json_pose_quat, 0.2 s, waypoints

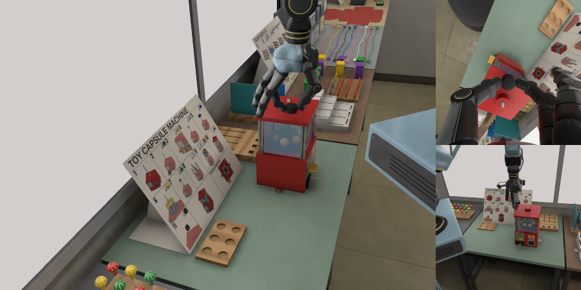R 538 192 303, 1 4 -100, 23 97 4, 25, tips 0 -25 175, 30 95 177, 0 23 178, -30 96 176. Camera -342 672 785, 82 -24 -52, -32 -94 -7
{"arm": {"position": [0.538, 0.192, 0.303], "rotation": [0.005, 0.118, 0.993, 0.019], "gripper": 0.025, "thumb": [0.000, -0.025, 0.175], "index": [0.030, 0.095, 0.177], "middle": [0.000, 0.023, 0.178], "ring": [-0.030, 0.096, 0.176]}}

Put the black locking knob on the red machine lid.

{"arm": {"position": [0.562, 0.177, 0.313], "rotation": [0.003, 0.152, 0.988, 0.018], "gripper": 0.011, "thumb": [0.000, 0.001, 0.164], "index": [0.030, 0.095, 0.176], "middle": [0.000, -0.015, 0.158], "ring": [-0.030, 0.095, 0.176]}}
